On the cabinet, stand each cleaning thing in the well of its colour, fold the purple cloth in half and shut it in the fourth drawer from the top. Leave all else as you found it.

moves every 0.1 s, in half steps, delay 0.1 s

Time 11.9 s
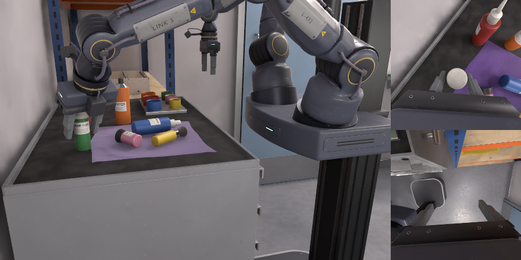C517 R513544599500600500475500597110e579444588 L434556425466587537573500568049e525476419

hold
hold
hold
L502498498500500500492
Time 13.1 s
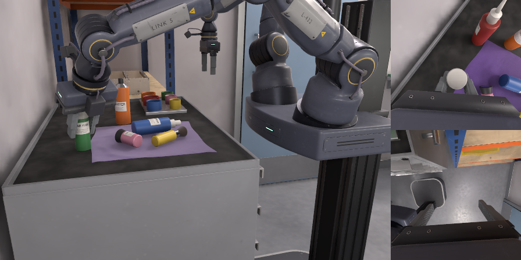C517 R513544599500600500475500597110e579444588 L434556425467587537574499567032e525476419

L504442502500508502500
R504498500 L506412506500512500500
L514404516500516498500
L529414541500518500500
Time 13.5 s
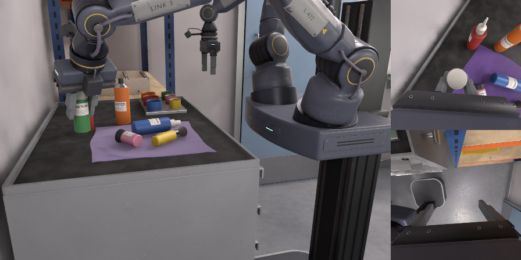C517 R513544599500600500475500597110e579444589 L435543426469587539578500562032e527473420

L545438565500516500500
L556470583500514500500e539442529
L562494591500512500500
L562506591500510500500
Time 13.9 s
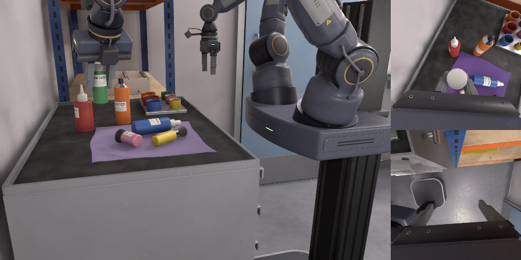C517 R513544599500600500475500597110e579445589 L444532440473587542585500553032e534462424

L562508593500510500500
L560508593500510500500
L556508595500510500500
L550508597500510498500
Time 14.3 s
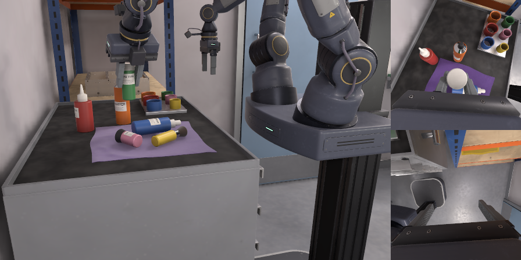C517 R513544599500600500475500597110e579445588 L457534460476587544588501547032e542453429

L546508601500510498500
L542508603500510500500
L536508603502510500500
L532508605502510500500
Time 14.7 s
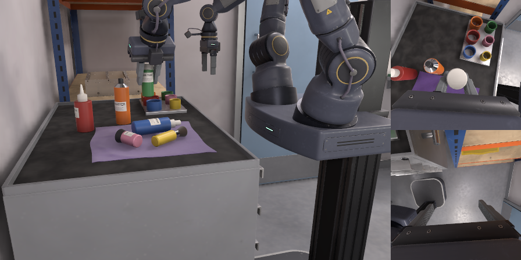C517 R513544599500600500475500597110e579445588 L465536482480587545591500541032e544449436

L526508603500510500500
L524508607500510500500e485502558
L519508610500510500500
L513508608500508500500
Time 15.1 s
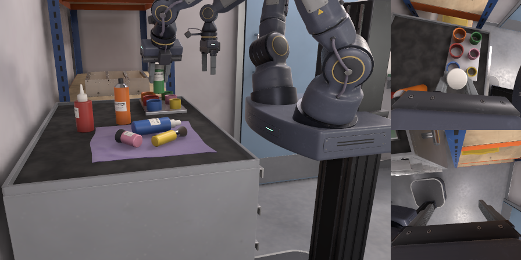C517 R513544599500600500475500597110e579445588 L470538504484587547594500534032e542449445

L511508608500508500500
L507508608502510502500
L506506606502510502500
L506506600500508500500
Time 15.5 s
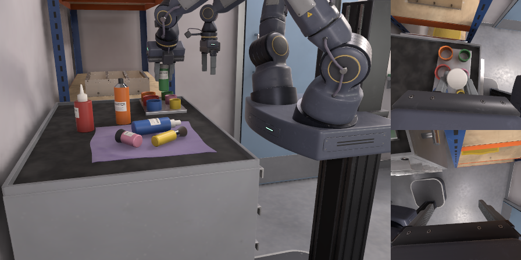C517 R513544600500600500475500597110e579445588 L472541531487587548596500526032e536454462

L506506590500508500500
L506504566
L503502538502504502500
L502498518
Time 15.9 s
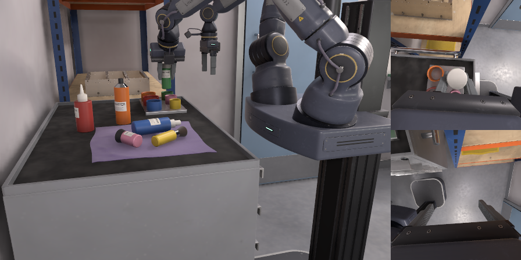C517 R513544600500600500475500597110e579445588 L473542545489587548597500523032e534458471

L502498510
hold
hold
hold
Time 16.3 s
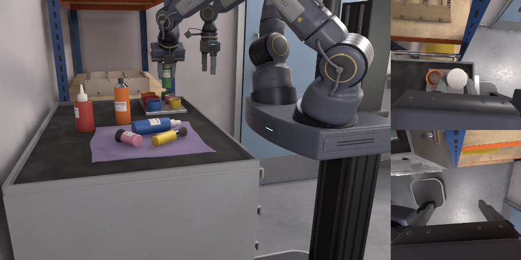C517 R513544599500600500475500597110e579445589 L472542547489587549598500522032e533459472

hold
hold
hold
L504498496
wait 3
L504506498
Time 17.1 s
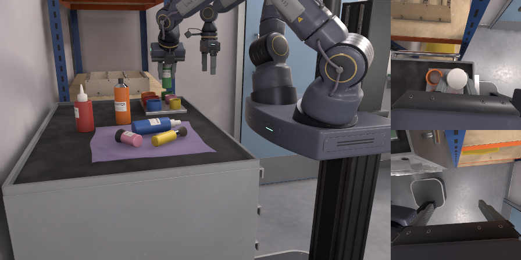C517 R513544600500600500475500597110e579445589 L473542547489587549598500522032e534458472

L504516498
L504522498
L504520498
L504522498
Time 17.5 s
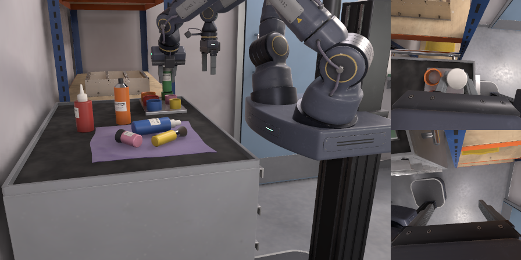C517 R513544600500600500475500597110e579445589 L473546547489587549598500522032e533459472

L502526498
L502526498
L502520498
L502510498500500500500
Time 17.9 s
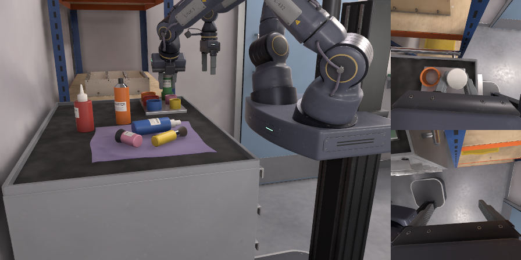C517 R513544600500600500475500597110e579445589 L473551547489587549598500522032e531461473

hold
hold
hold
L502498498500500500512
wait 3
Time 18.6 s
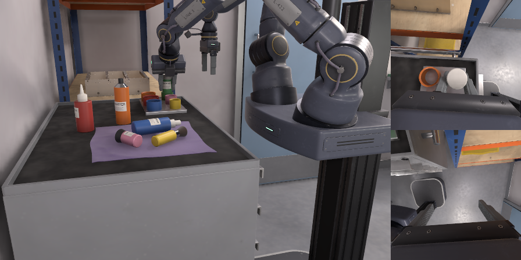C517 R513544600500600500475500597110e579445589 L473552546490587548598500522032e530462473

hold
hold
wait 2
L504494498500500500514
L506476486e514484496
